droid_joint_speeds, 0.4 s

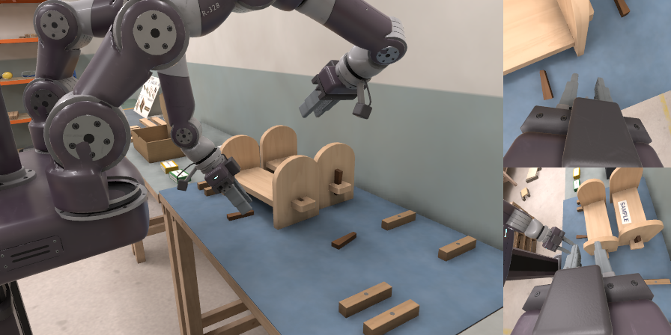R joints 11 39 13 67 -132 -84 66, 534 -113 310, -9 77 -63, 99 1 -13, 28. L joints -30 18 51 104 -3 -27 1, 404 -16 83, 46 -29 -84, -54 -84 0, 34. Torso joints 757. Base. Camera -19 -761 476, 49 81 -33, 85 -53 -5

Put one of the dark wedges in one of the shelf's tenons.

[0.00, 0.00, 0.00, 0.00, 0.00, 0.00, 0.00, 0.70, 0.28, -0.03, 0.01, 0.03, 0.24, 0.00, -0.04, 0.64, 0.000, 0.000, 0.000, 0.000]
